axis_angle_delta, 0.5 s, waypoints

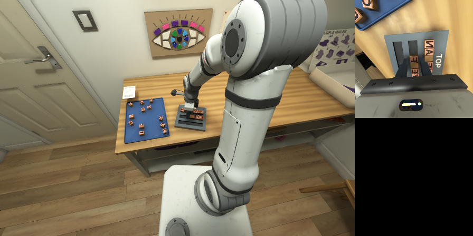R 449 104 52, 0 1 -100, 99 -12 0, 32. Camera -3 152 620, 59 2 -80, 3 -100 0

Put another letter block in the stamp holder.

position: -2.4 5.3 3.1; rotation: 0.00 0.00 1.00 30.4
